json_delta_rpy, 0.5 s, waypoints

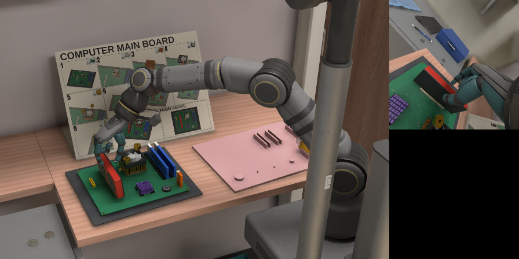R 379 463 966, 0 2 -100, -5 100 2, 17, tips 13 19 104, 13 60 106, 5 37 62. Base. Camera -859 780 1831, 78 -34 -52, -40 -92 1

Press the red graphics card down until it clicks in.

{"arm": {"position": {"x": 1.1, "y": 0.5, "z": 4.1}, "grip": 0.13, "thumb": {"thumb_x": 0.0, "thumb_y": 5.0, "thumb_z": 0.0}, "index": {"index_x": 0.0, "index_y": -6.0, "index_z": 0.0}, "middle": {"middle_x": -0.1, "middle_y": 0.1, "middle_z": 0.5}}, "base": {"forward": 0.0, "left": 0.1, "turn_left": 0.0}}
